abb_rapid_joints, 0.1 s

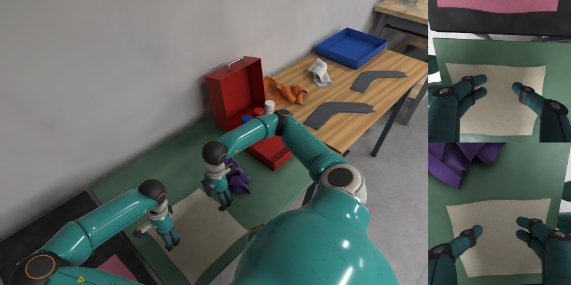R joints 94 49 -60 120 -91 99 92, 389 -72 91, -1 0 -100, -100 2 1, 53, tips 0 -36 145, 12 34 146, -12 34 147. L joints 122 67 -97 125 -79 72 78, 397 142 95, 0 0 -100, 100 -2 0, 39, tips 0 29 146, 12 -28 147, -12 -28 147. Torso joints 426. Base. Camera -43 319 948, 53 -48 -70, -69 -73 -2
T_ROB_R: MoveAbsJ [93.5,48.6,-59.5,120.2,-91.4,99.4,91.9], vmax, fine, tool0;
T_ROB_R: g_MoveTo 52.7;
T_ROB_R: Set_thumb [0.0,-35.6,145.3];
T_ROB_R: Set_index [11.5,34.4,146.4];
T_ROB_R: Set_middle [-11.5,34.2,146.7];
T_ROB_L: MoveAbsJ [122.4,67.0,-97.4,124.7,-79.0,71.5,78.3], vmax, fine, tool0;
T_ROB_L: g_MoveTo 39.5;
T_ROB_L: Set_thumb [0.0,28.7,145.7];
T_ROB_L: Set_index [11.5,-27.9,146.6];
T_ROB_L: Set_middle [-11.5,-27.9,146.6];
Set_torso [425.9];
Set_base [0.0,0.0,0.0];

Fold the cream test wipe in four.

T_ROB_R: MoveAbsJ [93.2,48.8,-59.6,120.4,-91.6,99.2,92.0], vmax, fine, tool0;
T_ROB_R: g_MoveTo 51.6;
T_ROB_R: Set_thumb [0.0,-34.6,145.3];
T_ROB_R: Set_index [11.5,33.4,146.4];
T_ROB_R: Set_middle [-11.5,33.1,146.7];
T_ROB_L: MoveAbsJ [122.2,66.9,-97.5,124.8,-79.3,71.3,78.4], vmax, fine, tool0;
T_ROB_L: g_MoveTo 39.8;
T_ROB_L: Set_thumb [0.0,29.0,145.8];
T_ROB_L: Set_index [11.5,-28.2,146.7];
T_ROB_L: Set_middle [-11.5,-28.2,146.7];
